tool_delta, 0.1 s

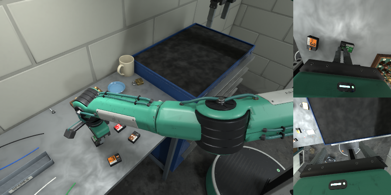R 299 303 746, 0 100 0, 70 0 72, 110. L -164 617 366, 0 100 0, -65 0 76, 10. Camera 1545, 2 72 69, 100 -3 0

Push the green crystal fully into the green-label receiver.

R500499500 L501499498501500500515
